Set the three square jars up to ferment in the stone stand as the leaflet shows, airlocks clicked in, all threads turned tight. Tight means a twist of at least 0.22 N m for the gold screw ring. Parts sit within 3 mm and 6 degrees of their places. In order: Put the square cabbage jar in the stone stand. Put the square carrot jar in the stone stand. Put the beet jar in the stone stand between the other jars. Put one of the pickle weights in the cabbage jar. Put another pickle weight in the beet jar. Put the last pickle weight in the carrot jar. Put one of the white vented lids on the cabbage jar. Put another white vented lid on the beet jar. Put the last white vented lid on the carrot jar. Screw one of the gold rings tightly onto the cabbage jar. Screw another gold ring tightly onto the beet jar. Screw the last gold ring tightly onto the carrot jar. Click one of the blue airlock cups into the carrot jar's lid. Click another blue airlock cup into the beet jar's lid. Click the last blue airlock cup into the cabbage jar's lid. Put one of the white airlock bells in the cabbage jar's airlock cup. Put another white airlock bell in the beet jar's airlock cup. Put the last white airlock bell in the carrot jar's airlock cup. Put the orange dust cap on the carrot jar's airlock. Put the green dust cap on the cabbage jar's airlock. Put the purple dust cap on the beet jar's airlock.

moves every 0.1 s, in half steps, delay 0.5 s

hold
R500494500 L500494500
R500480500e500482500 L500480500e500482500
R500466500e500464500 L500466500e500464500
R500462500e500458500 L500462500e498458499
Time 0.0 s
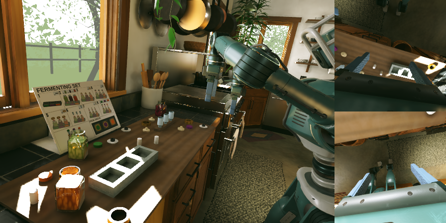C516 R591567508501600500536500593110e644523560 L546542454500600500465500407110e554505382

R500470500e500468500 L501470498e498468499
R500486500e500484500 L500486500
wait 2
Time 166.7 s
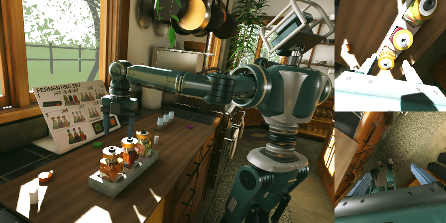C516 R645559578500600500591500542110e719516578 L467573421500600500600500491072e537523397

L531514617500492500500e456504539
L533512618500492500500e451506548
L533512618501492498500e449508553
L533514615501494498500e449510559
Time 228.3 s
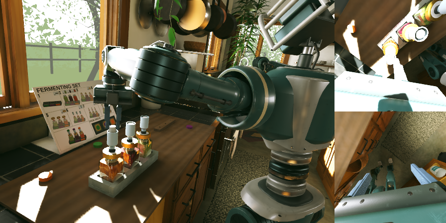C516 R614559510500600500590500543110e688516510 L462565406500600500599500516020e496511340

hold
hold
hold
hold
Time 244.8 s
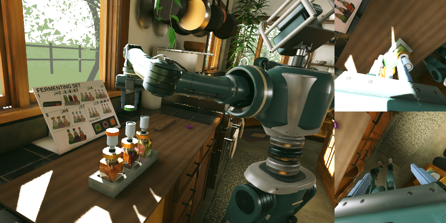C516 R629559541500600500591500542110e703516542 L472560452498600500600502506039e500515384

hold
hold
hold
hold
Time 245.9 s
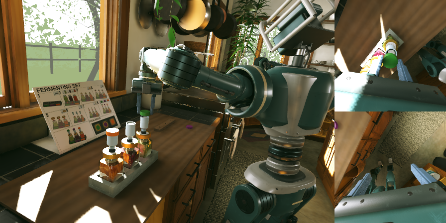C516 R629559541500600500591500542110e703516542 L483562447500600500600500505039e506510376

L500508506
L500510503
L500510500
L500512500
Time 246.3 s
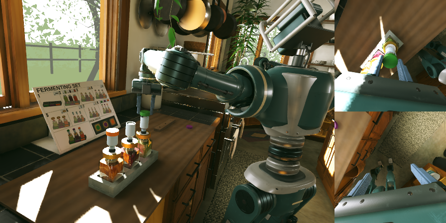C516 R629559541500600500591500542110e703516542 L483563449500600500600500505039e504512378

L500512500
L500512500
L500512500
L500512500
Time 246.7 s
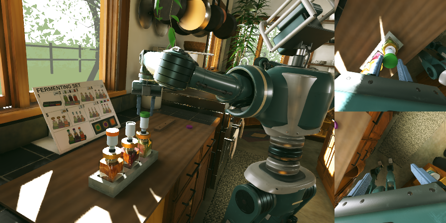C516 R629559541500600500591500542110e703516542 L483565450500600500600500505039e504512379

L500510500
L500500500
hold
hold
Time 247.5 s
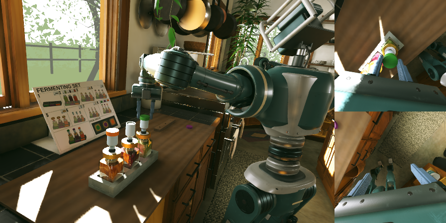C516 R629559541500600500591500542110e703516542 L483568450500600500600500505039e504512379

Le503484503
Le507470501
L498500499501498498500e510460504
Le512458505
Le512456508
L500502500e512454510
Le511458512
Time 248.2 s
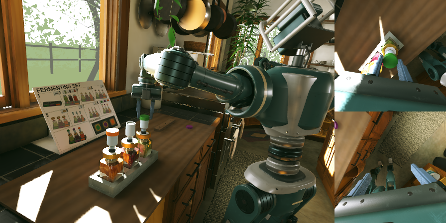C516 R629559541500600500591500542110e703516542 L483568450500600500600500505039e505508379

hold
hold
hold
L501502498500502500513
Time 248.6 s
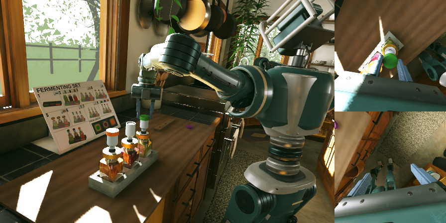C516 R629559541500600500591500542110e703516542 L483568450500600500600500505039e507499381

L500498500
L503472505
L511448520
L531462556e474508530
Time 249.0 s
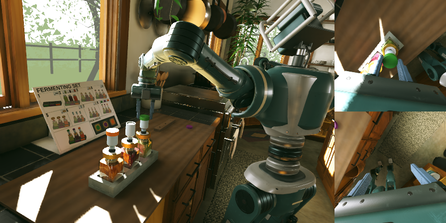C516 R629559541500600500591500542110e703516542 L483568450500600500600500505039e508496382

L549494584e449528556
L547516583e445540561
L539524568500498500500e454538556
L534524558500498500510e469510558
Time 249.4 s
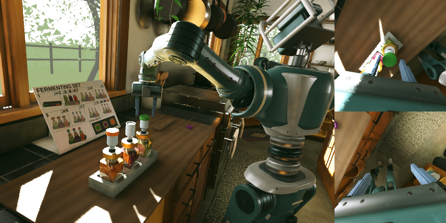C516 R629559541500600500591500542110e703516542 L484562452500600500600500504052e508496382

L533524563e490458570
L536528571e499438587
L541534581e502444599
L548536589503498500500
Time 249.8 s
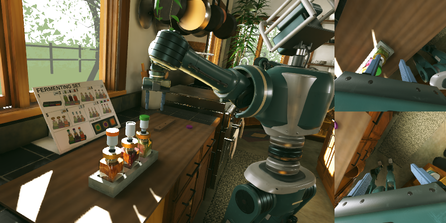C516 R629559542500600500591500542110e703516542 L494564469500600499600500505052e497503394

L551540597
L554542602
L556544604e516504628
L556544604e512530618
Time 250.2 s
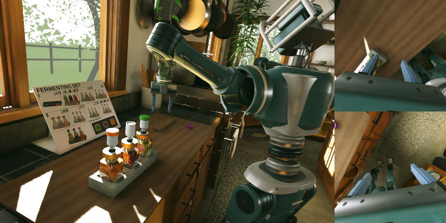C516 R629559541500600500591500542110e703516542 L502570484500600499600500504062e496492413

L553544604502500501500e517538612
L553544604e522550606
L551540594e508578583
L530524557e497562543
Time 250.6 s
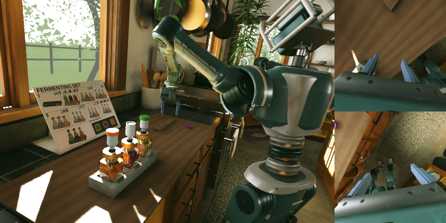C516 R629559541500600500591500542110e703516542 L514579505500600499600500505062e499488441

L507508519e496524510
hold
L500500500
hold
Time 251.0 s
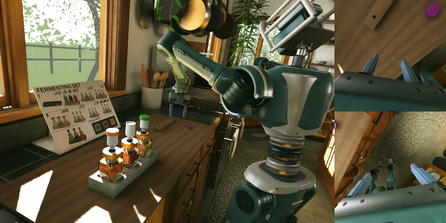C516 R629559542500600500591500542110e703516542 L526589527500600499600500505062e502501463

hold
hold
L498500499
L497500497 B501499500
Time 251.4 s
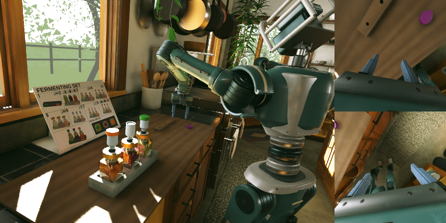C516 R629559541500600500591500542110e703516542 L527590529500600500600500505062e502504465

L498500496 B502498500
L497500495 B502497500
L497500492 B503497500
L496500489 B503496500
L496500489 B504495500
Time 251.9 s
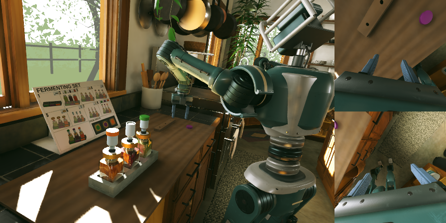C516 R629559541500600500591500542110e703516542 L527590529500600500600500505062e501504465

L495500488 B504495500
L493500486 B505494500
L492500485 B506493500
L492500482 B507493500
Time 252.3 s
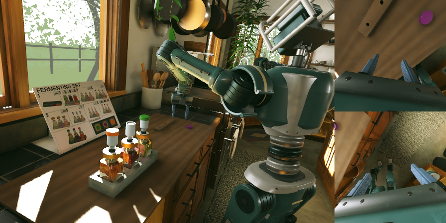C516 R630559543500600500591500542110e704516544 L527589529500600500600500505062e501503465

L492500482 B507492500
L490502478 B507491500
L490500478 B507491500
L491500477 B508491500
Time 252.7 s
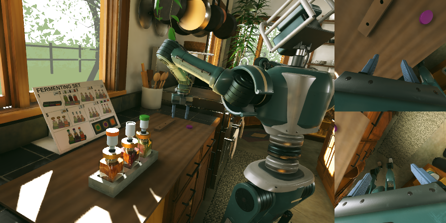C516 R631559546500600500591500542110e705516547 L527590529500600500600500505062e501503465

L490500475 B509490501
L488500474 B509489501
L488500474500500500500 B509489500
L489500472 B510489500
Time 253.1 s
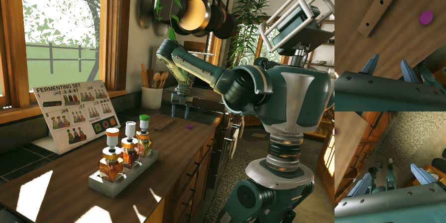C516 R633559550500600500591500542110e707516551 L527590529500600500600500505062e502502465

L488500471 B510488500
L485500471e486510467 B510488500
L486500470e486510464 B510488500
L486502470 B511488500
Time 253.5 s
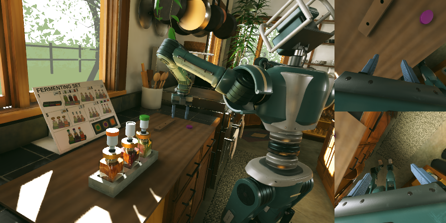C516 R635559555500600500591500542110e709516557 L527590529500600500600500505062e502502465

L486502470 B511487500
L486500470 B511487500
L486500467 B511487500
L486500467 B511487500
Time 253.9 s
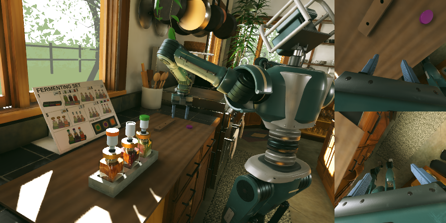C516 R638559562500600500591500542110e712516563 L527589529500600500600500505062e502504464

L485500468 B511486501
L486500470 B512486501
L486500470 B512487500
L485502468 B511487500
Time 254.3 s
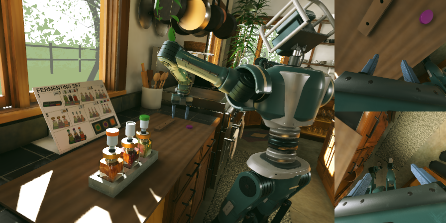C516 R641559568500600500591500542110e715516570 L527590529500600500600500505062e503505463

L485500468 B511487500
L488500468 B511487500
L488500468 B511488500
L486500470 B510488500
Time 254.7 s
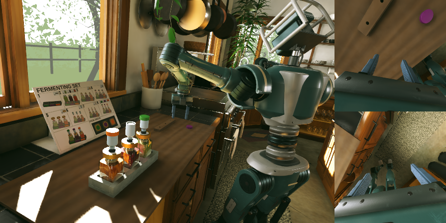C516 R644559575500600500591500543110e718516577 L527589529500600500600500505062e505507462

L485500471 B510488500
L488500474 B510488500
L489502472 B510489500
L488502474 B509489500
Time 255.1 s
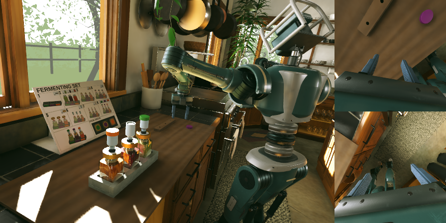C516 R647559582500600500591500543110e721516584 L527590528500600500600500505062e507510459

L488500474 B509489500
L490500475 B508490501
L491500477 B508491501
L490500478 B508491500
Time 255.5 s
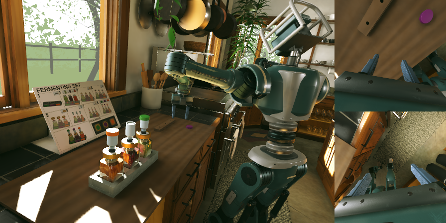C516 R650559588500600500591500543110e724516590 L527589529499600500600501505062e511515457

L491502479 B508491500
L493500483 B507492500
L493500483501500498500 B506493500
L492500482 B505494500
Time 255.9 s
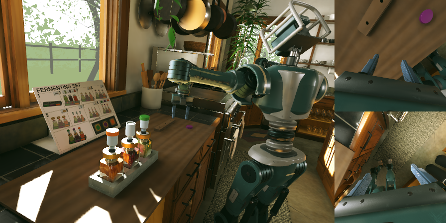C516 R652559594500600500590500543110e726516595 L527590528499600500600501506062e514522454

L492500485 B505494500
L494500489 B505494500
L495500490 B504495500
L498500490 B503496500
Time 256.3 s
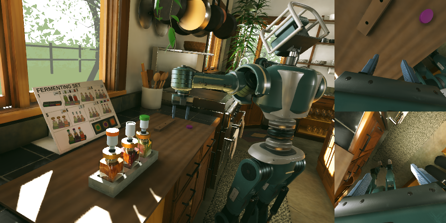C516 R654559598500600500590500543110e728516599 L527589529499600500600501506062e518528453

L498502490 B502497500
L497502495 B502498500
L498500496 B502498500
L497500497
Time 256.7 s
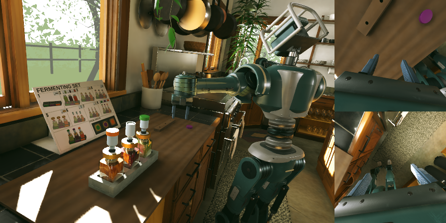C516 R656559601500600500590500543110e730516602 L526590529500600501600500506062e521533452

L498500499
hold
hold
hold
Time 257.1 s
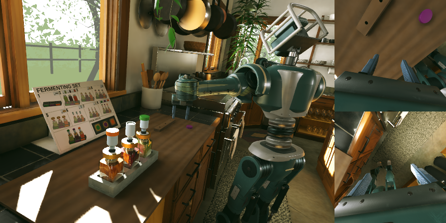C516 R656559602500600500590500543110e730516603 L527590528500600501600500506062e522536452

hold
hold
hold
L502502501501498498500
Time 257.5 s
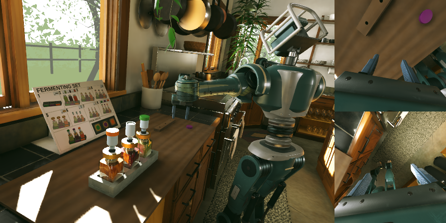C516 R656559603500600500590500543110e730516603 L526590528500600501600500506062e523536452

L502506501
L503508503500496497500e500510503
L505508504501496496500e502516501
L505508507501494496500e500514503
L506512505502494494500e502514504
L508512509502494494500e502518504
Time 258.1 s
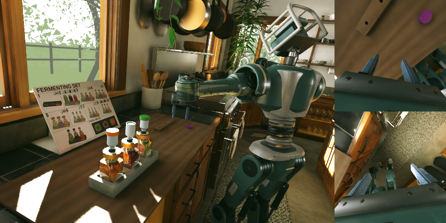C516 R656559603500600500590500543110e730516604 L527590528501600501600499507062e523536452

L511512512502494494500e500520506
L513512516502496494500e499520510
L516516519504496493500e500522513
L517516523504496493500e498522514
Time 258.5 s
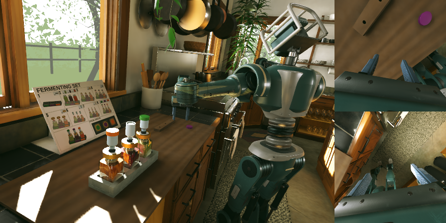C516 R656559603500600500590500543110e730516604 L528592529504600502599496511062e523539453

L520516523502496491500e498526517
L522514527502498491500e497526521
L525514532502498491500e495520524
L527512533504500493500e497522531
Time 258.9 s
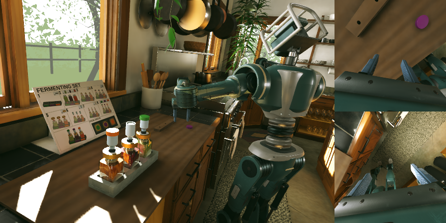C516 R656559603500600500590500543110e730516604 L530595533509600504599491515062e523543455

L528510535502500494500e495518533
L530510536501502496500e491512537
L528508538501504496500e492508540
L528506538500504497500e492506543
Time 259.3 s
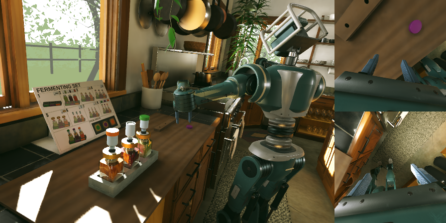C516 R656559603500600500590500543110e730516604 L535599538515599506597484517062e522548460

L527504536500504500500e492502543
L525502535500506500500e491498545
L521500534499506502500e491492545
L518498531499506504500e492488543
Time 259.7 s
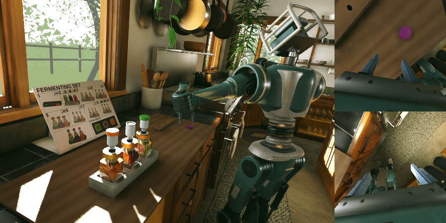C516 R656559603500600500590500543110e730516604 L541601546519598507597480515062e521552468

L515498529499506507500e492484540
L512496526499506507500e493482542
L509494523498506509500e493478539
L506496521498504509500e494476534
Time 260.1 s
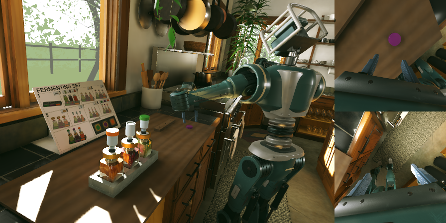C516 R656559603500600500590500543110e730516604 L546601553519598505597481512062e519552478

L500496518498504509500e495476533
L497494516498504509500e495474527
L497494513498502509500e498478527
L495494512498502509500e497478521
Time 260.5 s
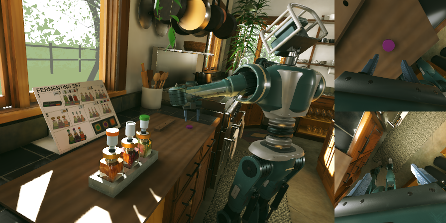C516 R656559603500600500590500543110e730516604 L549601559514599503599486508062e517548487

L495494509498502509500e499480520
L493494508499500507500e500484516
L493496505499500507500e499488510
L495498503e499488507
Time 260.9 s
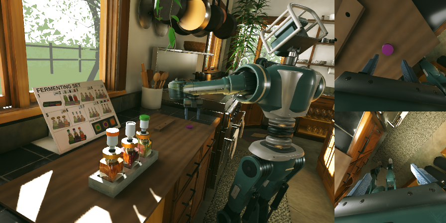C516 R656559603500600500590500543110e730516604 L548600563507600501600493506062e516543493

L497498503500500503500e499490504
hold
hold
hold
